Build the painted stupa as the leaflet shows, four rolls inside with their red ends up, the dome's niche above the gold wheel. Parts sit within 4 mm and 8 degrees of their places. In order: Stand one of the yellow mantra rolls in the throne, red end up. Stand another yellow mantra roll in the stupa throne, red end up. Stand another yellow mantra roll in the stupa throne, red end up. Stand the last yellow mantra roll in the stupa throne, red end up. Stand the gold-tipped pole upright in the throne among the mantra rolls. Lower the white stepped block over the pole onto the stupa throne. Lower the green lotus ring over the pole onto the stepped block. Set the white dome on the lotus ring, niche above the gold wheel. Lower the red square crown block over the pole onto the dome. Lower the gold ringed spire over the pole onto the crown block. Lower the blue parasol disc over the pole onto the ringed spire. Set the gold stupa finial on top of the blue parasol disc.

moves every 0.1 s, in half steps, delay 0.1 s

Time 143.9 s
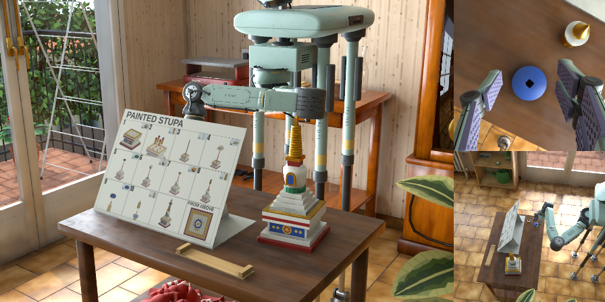C517 R467644656490592462401495515062e558588648

R500518502
hold
hold
hold
hold
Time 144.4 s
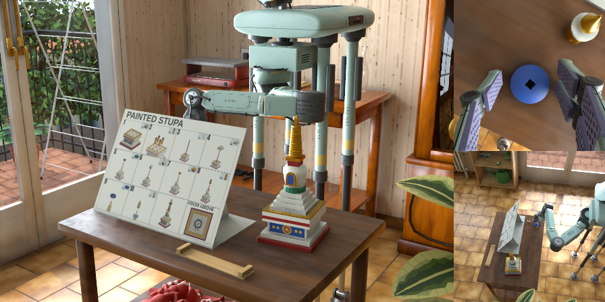C517 R467648656490592462401495515062e558591647

R500500500500500500460
R500500500500500500460
R500500500500500500460
R500500500500500500460
R500500500500500500460
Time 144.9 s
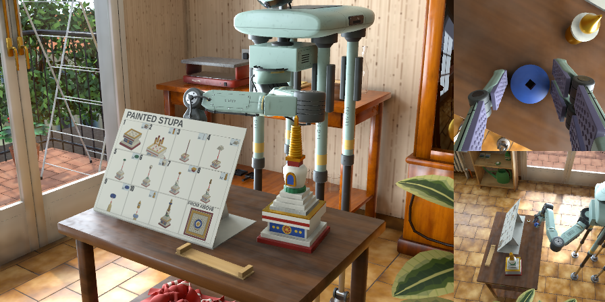C517 R467648656490592462401495515047e558591647

R500500500500500500490
R500494498500500500490
R503466496500500500490
R510438489500498500500
